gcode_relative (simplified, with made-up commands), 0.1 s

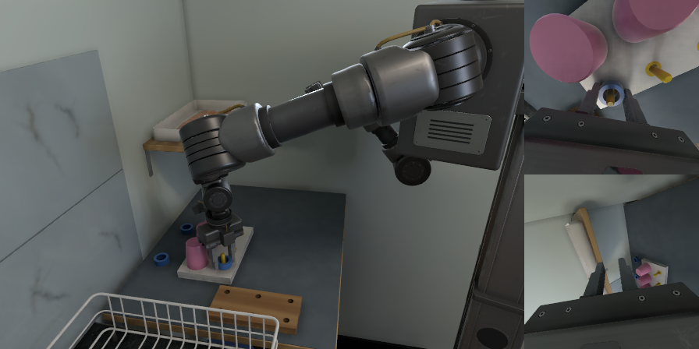R 522 -156 1172, 82 27 -50, -47 -15 -87, 25. L 523 259 882, 0 0 -100, -41 -91 0, 41. Base. Camera -3 888 1531, 48 -76 -44, -86 -52 -3

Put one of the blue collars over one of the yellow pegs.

T2 G91 G1 X0.7 Y0.4 Z-0.6 A0.0 B0.0 C0.0 S35.7
